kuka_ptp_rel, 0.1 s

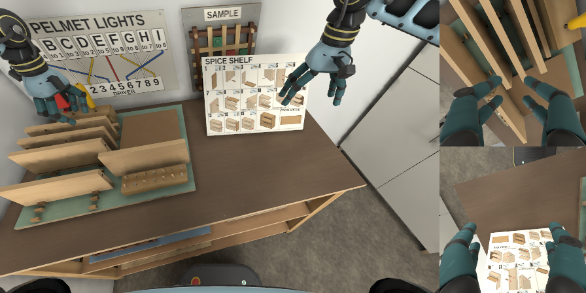R joints 117 44 -103 84 -72 97 130, 519 -234 287, 0 0 -100, 0 100 0, 112, tips 19 -66 131, 19 66 131, -19 66 131, -19 -66 131. L joints 115 60 -113 72 -78 92 -5, 525 434 221, -1 -1 -100, 97 -25 0, 33, tips 19 25 131, 19 -25 131, -19 -25 131, -19 25 131. Torso joints 681. Base. Head 0 52. Camera 129 1 574, 61 0 -79, 0 -100 0

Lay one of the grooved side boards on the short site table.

L: PTP_REL {A1 -1.49, A2 0.01, A3 -0.18, A4 -3.50, A5 0.04, A6 -0.90, A7 2.07}
L: GRIP(33.6)
